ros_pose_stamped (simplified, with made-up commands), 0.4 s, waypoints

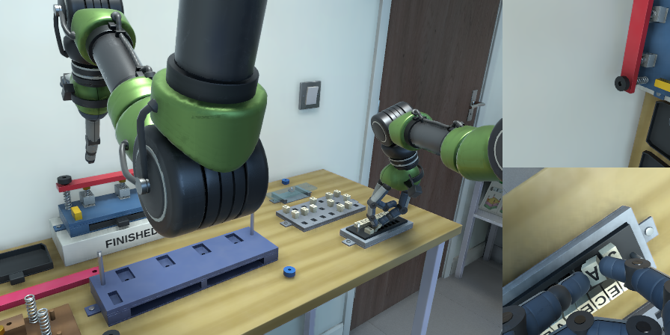R 368 -351 48, 19 20 -96, 42 87 26, 0, tips 0 -6 144, 12 18 146, -12 -22 98. L 636 221 303, 83 0 -55, -55 0 -83, 126, tips 0 75 145, 12 -74 147, -12 -74 147. Base. Camera -135 384 471, 77 -55 -34, -58 -82 2
right_pose: {position: {x: 0.3678, y: -0.3514, z: 0.0482}, orientation: {x: 0.226, y: 0.964, z: 0.120, w: 0.071}}
right_gripper: {position: 0.0000}
right_thumb: {thumb_x: 0.0000, thumb_y: -0.0059, thumb_z: 0.1445}
right_index: {index_x: 0.0115, index_y: 0.0182, index_z: 0.1461}
right_middle: {middle_x: -0.0115, middle_y: -0.0216, middle_z: 0.0979}
left_pose: {position: {x: 0.6359, y: 0.2213, z: 0.3026}, orientation: {x: -0.622, y: 0.623, z: -0.334, w: 0.336}}
left_gripper: {position: 0.1261}
left_thumb: {thumb_x: 0.0000, thumb_y: 0.0752, thumb_z: 0.1454}
left_index: {index_x: 0.0115, index_y: -0.0741, index_z: 0.1465}
left_middle: {middle_x: -0.0115, middle_y: -0.0741, middle_z: 0.1465}
base: {forward: 0.0000, left: 0.0000, turn_left: 0.000}

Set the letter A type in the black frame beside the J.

right_pose: {position: {x: 0.3743, y: -0.3464, z: 0.0473}, orientation: {x: 0.229, y: 0.973, z: 0.023, w: 0.011}}
right_thumb: {thumb_x: 0.0000, thumb_y: -0.0071, thumb_z: 0.1435}
right_index: {index_x: 0.0115, index_y: 0.0100, index_z: 0.1463}
right_middle: {middle_x: -0.0115, middle_y: -0.0218, middle_z: 0.0982}
left_pose: {position: {x: 0.6362, y: 0.2212, z: 0.3025}, orientation: {x: -0.622, y: 0.623, z: -0.334, w: 0.336}}
